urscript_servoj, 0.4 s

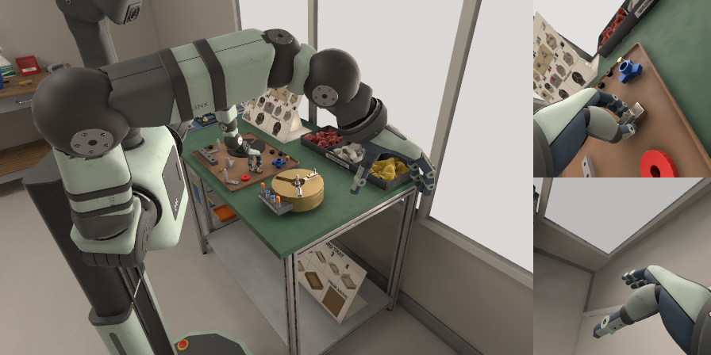R joints 168 24 26 92 45 -36 -29, 525 -249 458, 0 0 -100, 100 0 0, 81, tips 13 -10 103, 18 89 104, 3 89 105, -11 90 102. L joints 134 50 -41 113 -10 33 -11, 304 565 19, 0 0 -100, -63 -78 0, 16, tips 13 -25 104, 20 -53 105, 6 -53 105, -8 -34 50. Torso joints 797. Base. Camera 336 -665 762, 1 84 -54, 100 -6 -7
servoj([2.9333, 0.4186, 0.4533, 1.5988, 0.7795, -0.6235, -0.5092]) # right
rq_move(0) # right
set_thumb([0.013, -0.010, 0.103]) # right
set_index([0.018, 0.089, 0.104]) # right
set_middle([0.003, 0.089, 0.105]) # right
set_ring([-0.011, 0.090, 0.102]) # right
servoj([2.3413, 0.8675, -0.7092, 1.9679, -0.1804, 0.5678, -0.1899]) # left
rq_move(205) # left
set_thumb([0.013, -0.025, 0.104]) # left
set_index([0.020, -0.053, 0.105]) # left
set_middle([0.006, -0.053, 0.105]) # left
set_ring([-0.008, -0.034, 0.050]) # left
set_torso([0.797])
set_base([0.000, 0.000, 0.0000])

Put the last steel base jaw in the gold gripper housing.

servoj([2.3510, 0.8594, -0.7205, 1.9728, -0.1841, 0.5629, -0.1886]) # left
rq_move(251) # left
set_thumb([0.013, -0.036, 0.101]) # left
set_index([0.019, -0.049, 0.104]) # left
set_middle([0.005, -0.048, 0.103]) # left
set_ring([-0.008, -0.035, 0.048]) # left
set_base([0.000, 0.000, -0.0002])
